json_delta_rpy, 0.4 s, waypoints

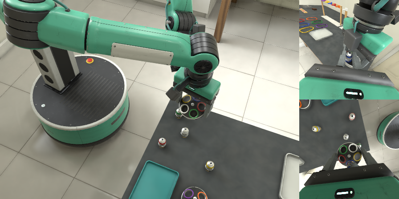R 775 -216 909, 1 4 -100, -100 6 0, 80. L 773 -188 945, 64 -65 -40, -71 -70 0, 20. Camera 912 -669 1548, -32 51 -80, 85 52 0

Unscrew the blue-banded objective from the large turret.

{"right": {"position": {"x": 7.9, "y": 1.2, "z": 0.7}, "rotation": {"roll": 0.0, "pitch": -0.2, "yaw": 19.7}, "grip": 0.63}, "left": {"position": {"x": -0.7, "y": -0.2, "z": -0.8}, "rotation": {"roll": -0.2, "pitch": -0.2, "yaw": -4.5}, "grip": 0.29}}
